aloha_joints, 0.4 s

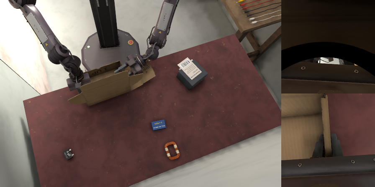R joints 35 23 -57 59 -29 -39 64, 592 -149 845, 41 5 -91, 24 -97 6, 12. L joints 47 27 -115 51 33 35 -116, 527 48 897, 35 -89 -28, 94 33 11, 40. Torso joints 917. Base. Camera 1031 52 1975, -34 8 -94, 15 99 3
[0.820, 0.480, -2.002, 0.886, 0.581, 0.616, -2.021, 0.36, 0.603, 0.397, -0.987, 1.031, -0.515, -0.683, 1.112, 0.11, 0.917, 0.000, 0.000, 0.000]

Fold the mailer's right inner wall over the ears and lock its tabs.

[0.813, 0.474, -2.000, 0.867, 0.579, 0.629, -2.019, 0.37, 0.599, 0.381, -0.992, 0.982, -0.484, -0.651, 1.098, 0.08, 0.915, 0.000, 0.000, 0.001]
